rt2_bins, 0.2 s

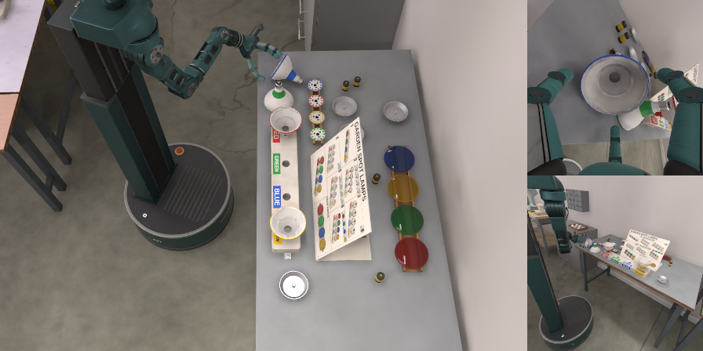R 355 415 68, 92 -10 -38, 9 -88 46, 135, tips 0 -76 152, 65 38 152, -66 38 152. Base. Camera 876 -910 1741, -19 43 -88, 93 36 -3

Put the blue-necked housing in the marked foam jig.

0 141 128 121 127 129 130 21 128 128 128 128 128 128 128 128 128 128 128 128
